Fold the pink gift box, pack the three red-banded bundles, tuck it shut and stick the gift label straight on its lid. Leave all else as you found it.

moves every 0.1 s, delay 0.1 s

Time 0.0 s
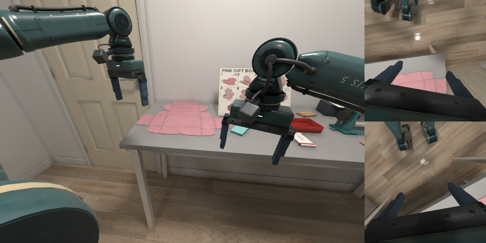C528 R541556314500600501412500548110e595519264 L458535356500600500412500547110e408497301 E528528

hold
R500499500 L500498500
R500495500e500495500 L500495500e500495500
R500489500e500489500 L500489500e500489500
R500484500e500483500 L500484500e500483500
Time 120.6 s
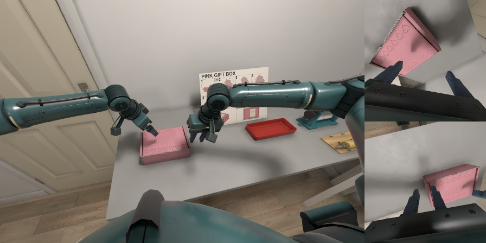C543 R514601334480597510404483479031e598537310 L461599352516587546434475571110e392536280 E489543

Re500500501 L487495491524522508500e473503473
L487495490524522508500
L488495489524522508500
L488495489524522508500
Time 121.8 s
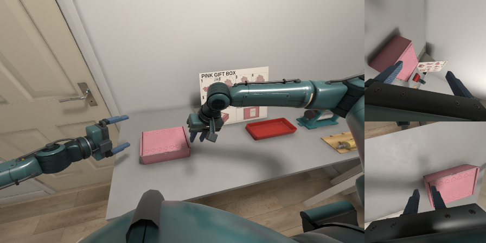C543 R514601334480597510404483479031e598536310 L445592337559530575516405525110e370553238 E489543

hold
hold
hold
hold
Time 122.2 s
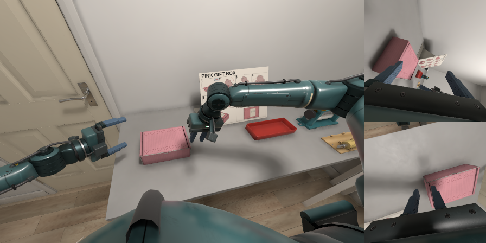C543 R514601334480598510404483479031e598536310 L445592337562527574518404521110e370554237 E489543

hold
R500499498
hold
hold
hold
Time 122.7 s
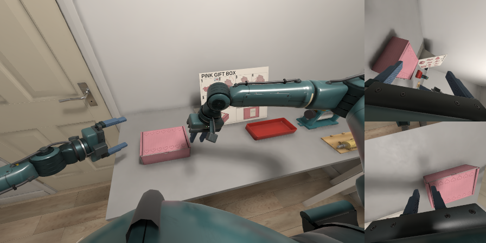C543 R514600333480598510404483479031e598536310 L445592337561527574518404521110e370554237 E489543

hold
B501498499
B502495498
B502493497
B503491496
L500500500 B504488495
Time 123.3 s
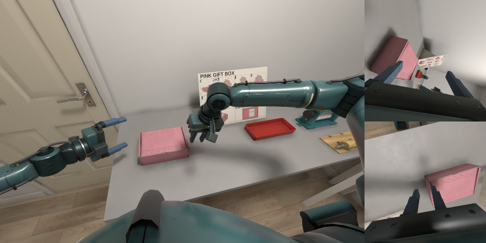C543 R514600333480598510404483479031e598536310 L445592337561527574518404521110e370554238 E489543

B504486494
B505484493
B506481492
B507479492
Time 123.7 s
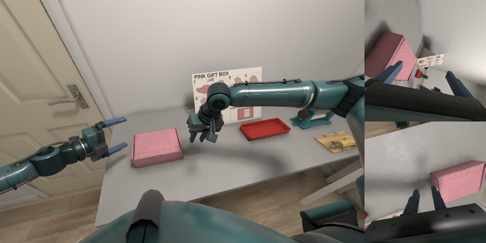C543 R514600333480598511404483479031e598536310 L445592337562527574518404521110e370554238 E489543

B507477491
B508475490
B508474489
B509472488
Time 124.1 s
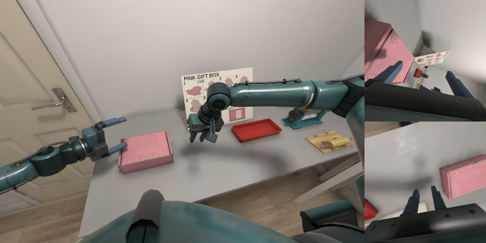C543 R514600333480598510404483479031e600536311 L445592337562527574518404521110e371554239 E489543

B509470487
B510468486
B510467486
B511465486
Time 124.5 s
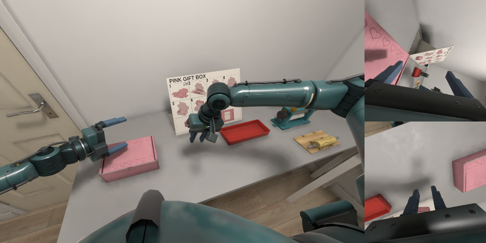C543 R514600333480597510404483479031e600536311 L445592337561527574518404521110e372554239 E489543

B512464485
B512463484
B512462484
B512461484
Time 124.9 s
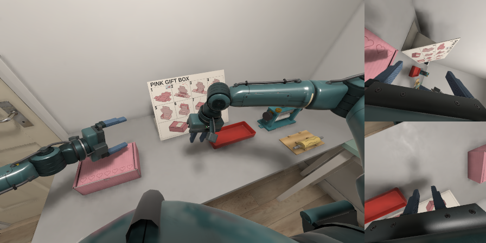C543 R514600333480598510404483479031e600536311 L445592337561527574518404521110e372554239 E489543

B512460484
B512459483
B512459483
B513460483
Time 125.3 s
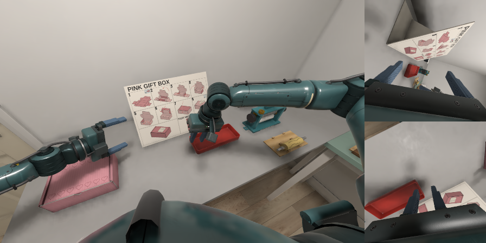C543 R514600333480597510404483479031e598536310 L445592337561527574518404521110e370554237 E489543

B513459483
B513459483
B512459483
B512460483
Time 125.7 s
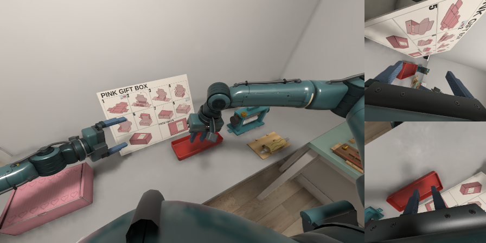C543 R514600333480597510404483479031e600536310 L445592337561528574518404521110e372554239 E489543

B512460483
B513461483
B512461484
B512462484
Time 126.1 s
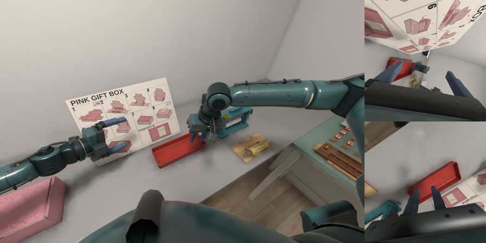C543 R514600333480597510404483479031e600536311 L445592337561527574518404521110e372554239 E489543

B511463485
B511465485
B511466486
B510467486
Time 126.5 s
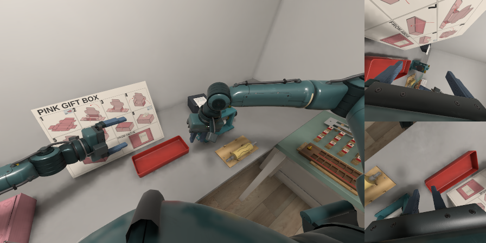C543 R514600333480597510404483479031e600536311 L445592337561528574518404521110e371554239 E489543

B510468487
B509470488
B509472488
B508474489
